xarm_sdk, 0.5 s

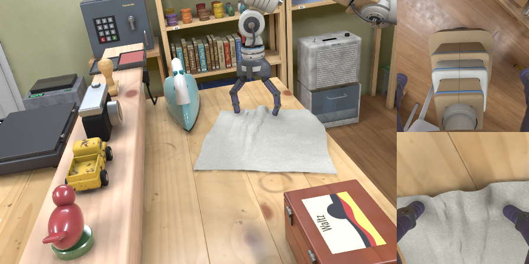R 385 -467 15, 8 3 -100, -35 94 0, 92, tips 0 -53 146, 0 55 146. L 283 -24 61, 0 0 -100, 0 -100 0, 126, tips 0 75 146, 0 -74 147. Camera 1129 125 474, -58 -66 -47, -69 71 -14
right.set_servo_cartesian([384.6, -467.0, 15.1, -180.0, 4.9, -159.8])
right.set_gripper_position(617)
right.move_thumb(0.0, -52.9, 146.1)
right.move_index(0.0, 55.2, 146.1)
left.set_servo_cartesian([283.0, -24.2, 61.0, -179.9, 0.1, 0.1])
left.set_gripper_position(850)
left.move_thumb(0.0, 74.6, 146.0)
left.move_index(0.0, -74.0, 146.6)

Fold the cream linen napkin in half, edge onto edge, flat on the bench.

right.set_servo_cartesian([388.5, -473.3, 13.0, -180.9, 5.1, -159.8])
right.set_gripper_position(850)
right.move_thumb(0.0, -73.1, 145.6)
right.move_index(0.0, 71.7, 147.5)
left.set_servo_cartesian([283.2, -24.5, 61.0, -179.9, 0.1, 0.1])
